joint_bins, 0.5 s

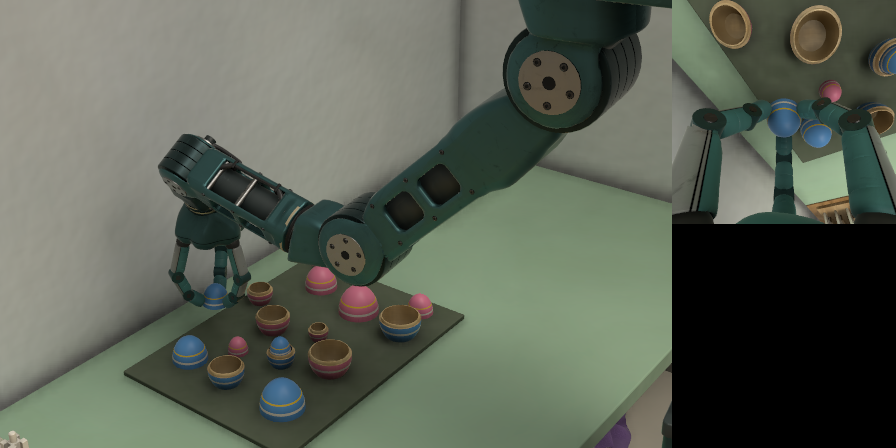R joints 4 37 68 -35 -85 -120, 603 -104 74, 1 0 -100, -37 93 0, 31, tips 0 -23 153, 20 12 153, -21 12 152. Torso joints 707. Base. Camera -201 954 869, 44 -77 -46, -88 -48 -3

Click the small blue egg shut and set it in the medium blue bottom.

120 70 239 123 80 103 27 128 130 127 125 126 126 130 126 127 128 128 128 128
